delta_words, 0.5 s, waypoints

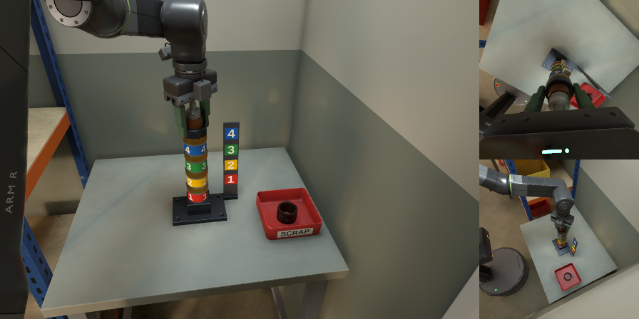R -95 346 640, 0 100 0, 66 0 75, 56. Base. Camera 605, 1 56 83, 100 -3 0

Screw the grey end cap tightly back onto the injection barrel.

R left 1 cw 1 open 16 B500500500
